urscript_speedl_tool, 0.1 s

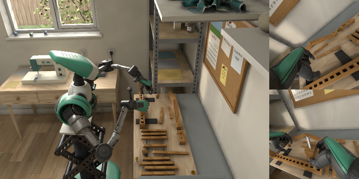R 31 955 1346, 0 66 75, 100 0 -1, 16, tips 14 26 124, 15 69 125, 6 45 63, -10 42 56, -22 42 51. L 68 986 1545, -1 100 -1, -100 -1 0, 29, tips 15 -16 125, 15 -77 125, 7 -43 74, -10 -40 66, -21 -39 59. Base. Camera 1185, -2 52 85, 100 3 0

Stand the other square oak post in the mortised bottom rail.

speedl(in_tool([-0.126, -0.021, 0.102, -0.01, 0.37, -0.02]), a=5) # right
rq_move(252) # right
set_thumb([0.000, 0.000, 0.000]) # right
set_index([0.000, 0.000, 0.000]) # right
set_middle([0.000, 0.000, 0.000]) # right
set_ring([0.000, 0.000, 0.000]) # right
set_little([0.000, 0.000, 0.000]) # right
speedl(in_tool([0.000, 0.000, 0.000, 0.00, 0.00, 0.00]), a=5) # left
rq_move(178) # left
set_thumb([0.000, 0.000, 0.000]) # left
set_index([0.000, 0.000, 0.000]) # left
set_middle([0.000, 0.000, 0.000]) # left
set_ring([0.000, 0.000, 0.000]) # left
set_little([0.000, 0.000, 0.000]) # left
set_base([0.000, 0.000, 0.00])
